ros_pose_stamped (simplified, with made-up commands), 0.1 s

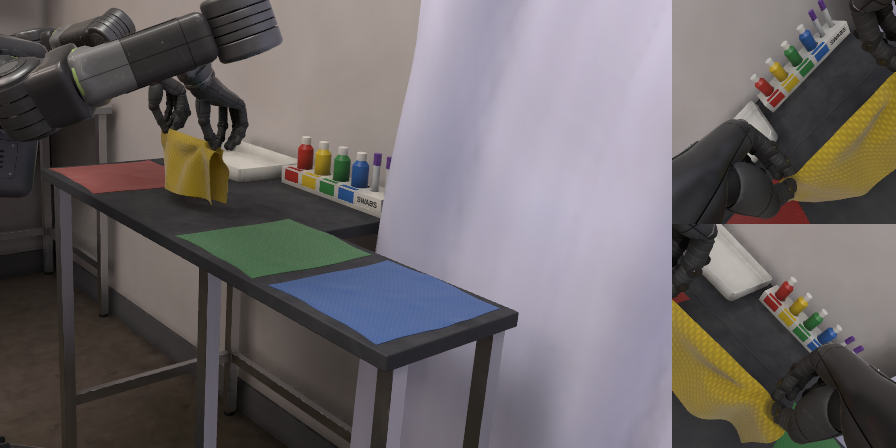R 460 -84 146, 4 0 -100, 97 22 3, 4, tips 16 43 122, 21 56 125, 5 67 124, -12 59 121, -27 61 110. L 457 102 145, 4 1 -100, -98 20 -3, 2, tips 16 -43 123, 21 -56 126, 4 -63 124, -12 -55 122, -28 -56 110. Base. Camera -351 -1377 445, 63 72 -28, 76 -64 7
right_pose: {position: {x: 0.4595, y: -0.0843, z: 0.1462}, orientation: {x: 0.624, y: 0.782, z: 0.011, w: 0.014}}
right_gripper: {position: 0.0037}
right_thumb: {thumb_x: 0.0156, thumb_y: 0.0430, thumb_z: 0.1220}
right_index: {index_x: 0.0213, index_y: 0.0561, index_z: 0.1250}
right_middle: {middle_x: 0.0046, middle_y: 0.0675, middle_z: 0.1241}
right_ring: {ring_x: -0.0123, ring_y: 0.0589, ring_z: 0.1214}
right_little: {little_x: -0.0273, little_y: 0.0609, little_z: 0.1096}
left_pose: {position: {x: 0.4567, y: 0.1018, z: 0.1454}, orientation: {x: -0.634, y: 0.773, z: -0.008, w: 0.016}}
left_gripper: {position: 0.0015}
left_thumb: {thumb_x: 0.0156, thumb_y: -0.0427, thumb_z: 0.1227}
left_index: {index_x: 0.0205, index_y: -0.0556, index_z: 0.1260}
left_middle: {middle_x: 0.0043, middle_y: -0.0628, middle_z: 0.1238}
left_ring: {ring_x: -0.0121, ring_y: -0.0545, ring_z: 0.1215}
left_little: {little_x: -0.0276, little_y: -0.0561, little_z: 0.1096}
base: {forward: 0.0000, left: 0.0000, turn_left: 0.000}

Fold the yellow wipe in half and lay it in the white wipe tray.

right_pose: {position: {x: 0.4647, y: -0.0846, z: 0.1630}, orientation: {x: 0.624, y: 0.781, z: 0.016, w: 0.019}}
right_gripper: {position: 0.0000}
right_thumb: {thumb_x: 0.0165, thumb_y: 0.0496, thumb_z: 0.1195}
right_index: {index_x: 0.0203, index_y: 0.0512, index_z: 0.1229}
right_middle: {middle_x: 0.0045, middle_y: 0.0682, middle_z: 0.1241}
right_ring: {ring_x: -0.0123, ring_y: 0.0588, ring_z: 0.1214}
right_little: {little_x: -0.0272, little_y: 0.0608, little_z: 0.1096}
left_pose: {position: {x: 0.4619, y: 0.1020, z: 0.1626}, orientation: {x: -0.634, y: 0.773, z: -0.012, w: 0.023}}
left_gripper: {position: 0.0000}
left_thumb: {thumb_x: 0.0161, thumb_y: -0.0506, thumb_z: 0.1194}
left_index: {index_x: 0.0200, index_y: -0.0453, index_z: 0.1220}
left_middle: {middle_x: 0.0043, middle_y: -0.0632, middle_z: 0.1237}
left_ring: {ring_x: -0.0121, ring_y: -0.0544, ring_z: 0.1215}
left_little: {little_x: -0.0275, little_y: -0.0560, little_z: 0.1096}
base: {forward: 0.0001, left: -0.0001, turn_left: 0.000}
